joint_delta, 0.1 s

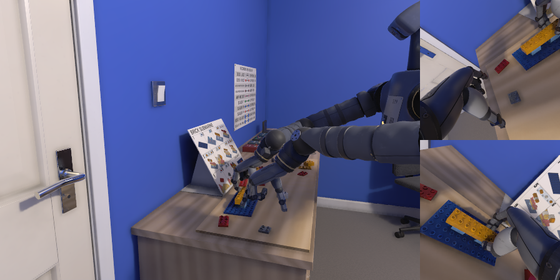R joints 64 11 -80 84 27 -83 79, 594 20 53, 1 0 -100, 99 -12 1, 25, tips 15 26 124, 22 66 126, 7 66 125, -10 43 56, -22 42 51. L joints 72 67 -87 118 47 -58 56, 519 265 102, 1 0 -100, -99 11 -1, 71, tips 15 12 123, 15 -106 124, 6 -43 78, -10 -40 66, -21 -39 59. Torso joints 668. Base. Camera 496 1068 440, 21 -96 -18, -98 -21 -1

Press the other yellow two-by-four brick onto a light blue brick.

R495498496491500506499485t502529490i499484495m499486495r500499500l501500500 L501498500496503501497495t500491501i500504501m500499496r500500500l501500500 B500500500
